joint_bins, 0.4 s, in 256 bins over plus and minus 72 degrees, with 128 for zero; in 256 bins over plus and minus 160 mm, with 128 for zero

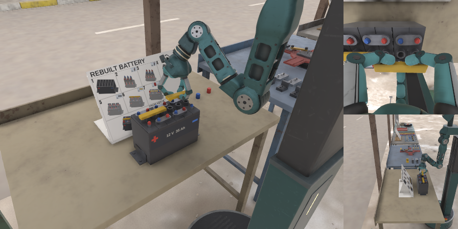R joints -13 -3 136 29 -104 147, 338 109 203, -2 -1 -100, -50 -87 2, 26, tips 0 -21 135, 16 9 135, -21 12 136. Torso joints 828. Base. Camera -273 591 664, 66 -49 -57, -59 -80 1

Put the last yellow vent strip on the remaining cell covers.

129 126 123 130 132 121 20 128 128 128 128 128 128 128 128 128 128 128 128 128
